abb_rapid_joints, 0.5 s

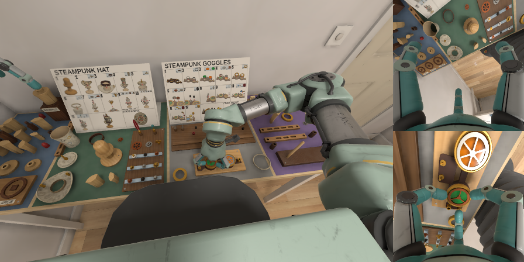R joints 85 31 -105 129 -134 95 88, 350 -105 850, 0 0 -100, -96 28 0, 47, tips 0 -31 132, 27 15 132, -27 16 132. L joints -20 142 13 87 -70 96 -111, 451 419 1183, 0 0 -100, 0 -100 0, 142, tips 0 82 147, 71 -41 147, -71 -41 147. Torso joints 358. Base. Head -8 52. Camera 100 -9 1386, 61 -9 -79, -14 -99 0
T_ROB_R: MoveAbsJ [84.8,30.8,-104.7,129.5,-133.7,95.3,88.3], vmax, fine, tool0;
T_ROB_R: g_MoveTo 47.0;
T_ROB_R: Set_thumb [0.0,-31.4,132.3];
T_ROB_R: Set_index [27.2,15.5,132.4];
T_ROB_R: Set_middle [-27.4,16.4,132.4];
T_ROB_L: MoveAbsJ [-20.1,141.9,12.5,86.7,-69.6,96.2,-111.3], vmax, fine, tool0;
T_ROB_L: g_MoveTo 142.1;
T_ROB_L: Set_thumb [0.0,82.0,146.6];
T_ROB_L: Set_index [71.1,-41.0,146.5];
T_ROB_L: Set_middle [-71.1,-41.1,146.5];
Set_torso [358.2];
Set_base [0.0,0.0,0.0];
Set_head [-8.0,52.0];

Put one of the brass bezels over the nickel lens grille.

T_ROB_R: MoveAbsJ [89.1,31.3,-101.2,131.4,-128.6,98.2,87.2], vmax, fine, tool0;
T_ROB_R: g_MoveTo 47.6;
T_ROB_R: Set_index [27.1,16.1,132.3];
T_ROB_R: Set_middle [-27.6,16.4,132.3];
